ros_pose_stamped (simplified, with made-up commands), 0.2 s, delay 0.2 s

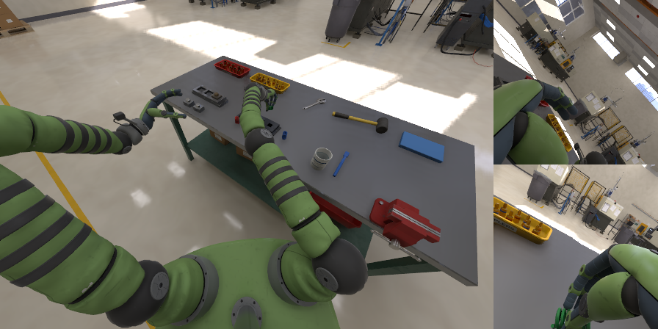R 925 -247 83, 21 -23 -95, 56 -77 31, 22, tips 15 20 147, 23 56 144, 7 59 144. L 627 182 331, 22 -97 2, -97 -23 -10, 118, tips 15 27 141, 23 -110 144, 6 -110 144. Camera 47 -7 702, 59 -7 -81, -11 -99 0
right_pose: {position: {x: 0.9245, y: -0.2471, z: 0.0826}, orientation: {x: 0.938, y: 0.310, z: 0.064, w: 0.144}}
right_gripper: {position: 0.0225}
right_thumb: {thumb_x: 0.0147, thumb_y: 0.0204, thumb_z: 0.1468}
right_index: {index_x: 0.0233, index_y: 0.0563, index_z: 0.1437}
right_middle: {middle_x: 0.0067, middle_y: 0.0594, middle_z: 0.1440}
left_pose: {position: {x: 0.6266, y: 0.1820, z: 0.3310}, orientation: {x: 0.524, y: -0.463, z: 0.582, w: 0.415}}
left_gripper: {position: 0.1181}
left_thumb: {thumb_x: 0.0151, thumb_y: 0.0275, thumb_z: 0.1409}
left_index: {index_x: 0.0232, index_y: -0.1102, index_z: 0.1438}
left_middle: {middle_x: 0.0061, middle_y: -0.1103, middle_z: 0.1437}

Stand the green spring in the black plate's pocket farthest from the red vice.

right_pose: {position: {x: 0.9195, y: -0.2619, z: 0.0898}, orientation: {x: 0.879, y: 0.424, z: -0.048, w: 0.211}}
right_gripper: {position: 0.0075}
right_thumb: {thumb_x: 0.0163, thumb_y: 0.0344, thumb_z: 0.1470}
right_index: {index_x: 0.0219, index_y: 0.0484, index_z: 0.1407}
right_middle: {middle_x: 0.0064, middle_y: 0.0536, middle_z: 0.1417}
left_pose: {position: {x: 0.6266, y: 0.1821, z: 0.3310}, orientation: {x: 0.524, y: -0.464, z: 0.582, w: 0.415}}
